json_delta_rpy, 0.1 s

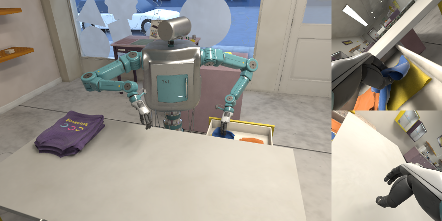R 445 -169 923, 5 3 -100, 85 52 5, 49, tips 15 15 124, 22 79 125, 5 79 125. L 322 305 752, 29 -11 -95, -89 34 -31, 0, tips 16 -40 123, 22 -55 124, 4 -55 124. Base. Camera 1570 -64 1618, -88 1 -48, 3 100 -4

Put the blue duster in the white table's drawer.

{"left": {"position": {"x": -0.2, "y": 0.1, "z": -2.3}, "rotation": {"roll": 0.5, "pitch": 0.3, "yaw": 0.0}}}
